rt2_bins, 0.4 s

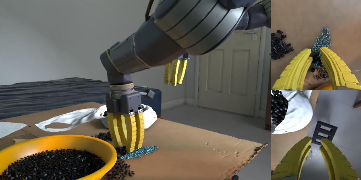R 656 -256 146, 15 4 -99, 6 -100 -3, 28. L 596 128 20, -9 -4 -100, -98 20 8, 24. Camera 178 694 306, 56 -81 -18, -82 -57 0

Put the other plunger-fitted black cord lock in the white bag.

0 128 128 128 128 128 128 193 128 128 123 128 128 128 202
